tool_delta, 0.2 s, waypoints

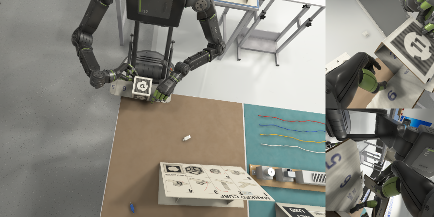R -22 1032 564, 88 46 -12, 10 7 99, 0, tips 16 34 124, 24 49 125, 6 46 122, -10 43 56, -22 42 51. L 84 1067 451, -40 76 -52, 46 65 60, 23, tips 15 -21 124, 15 -73 125, 6 -43 74, -10 -40 66, -21 -39 59. Base. Camera 1101, 11 93 35, 99 -12 0

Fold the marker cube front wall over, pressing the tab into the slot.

R500501501501500499500t496515494i498493498m500499500r500499500l500500500 L500506505499500500518t501519500i500500500m500500500r500500500l501500500 B500500500
